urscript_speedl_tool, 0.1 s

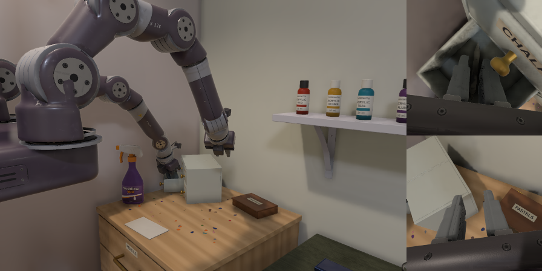R 73 221 982, 17 59 79, 98 1 -22, 28. L -124 400 1194, 21 89 41, 73 14 -67, 18. Camera 436, 0 16 99, 100 -1 0

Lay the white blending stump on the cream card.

speedl(in_tool([0.000, 0.000, 0.000, 0.00, 0.00, 0.00]), a=5) # right
rq_move(179) # right
speedl(in_tool([0.004, 0.005, 0.014, 0.00, 0.00, 0.00]), a=5) # left
rq_move(207) # left
